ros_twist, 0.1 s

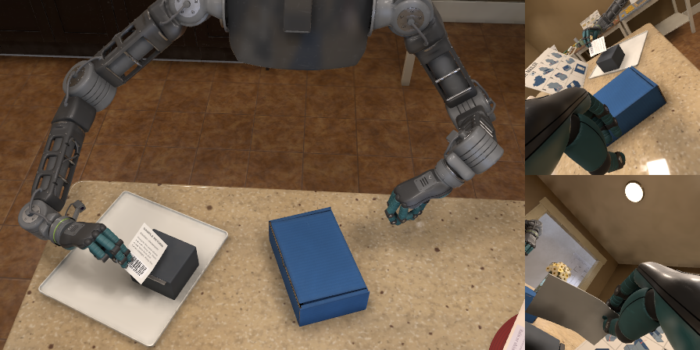R 568 -335 151, 37 77 -52, 23 47 85, 0, tips 15 40 123, 23 52 125, 6 52 125, -10 43 55. L 413 255 157, 3 -5 -100, -29 95 -6, 20, tips 15 -29 124, 24 -64 126, 6 -64 125, -10 -40 66. Base. Camera 1222 31 1150, -67 -7 -74, -8 100 -2

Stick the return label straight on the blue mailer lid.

right_twist: {linear: {x: -0.043, y: 0.191, z: 0.078}, angular: {x: -0.26, y: 0.08, z: -0.35}}
right_gripper: {position: 0.000}
right_thumb: {thumb_x: 0.000, thumb_y: 0.000, thumb_z: 0.000}
right_index: {index_x: 0.000, index_y: 0.000, index_z: 0.000}
right_middle: {middle_x: 0.000, middle_y: 0.000, middle_z: 0.000}
right_ring: {ring_x: 0.000, ring_y: 0.000, ring_z: 0.000}
left_twist: {linear: {x: 0.000, y: 0.000, z: 0.000}, angular: {x: 0.00, y: 0.00, z: 0.00}}
left_gripper: {position: 0.021}
left_thumb: {thumb_x: 0.000, thumb_y: 0.000, thumb_z: 0.000}
left_index: {index_x: 0.000, index_y: 0.000, index_z: 0.000}
left_middle: {middle_x: 0.000, middle_y: 0.000, middle_z: 0.000}
left_ring: {ring_x: 0.000, ring_y: 0.000, ring_z: 0.000}
cmd_vel: {linear: {x: 0.000, y: 0.000}, angular: {z: 0.00}}
